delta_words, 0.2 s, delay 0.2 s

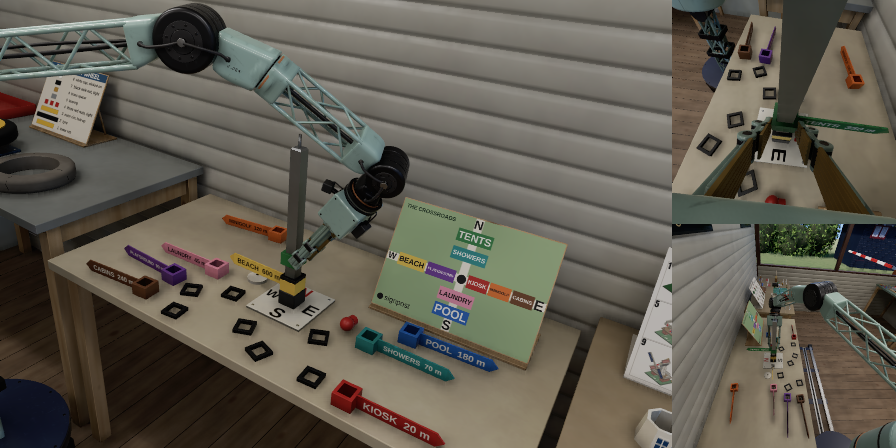R -25 676 1188, -49 81 31, 53 0 85, 47. Camera 839, 4 44 90, 100 -8 0

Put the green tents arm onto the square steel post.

R down 32 tipright 1 close 14
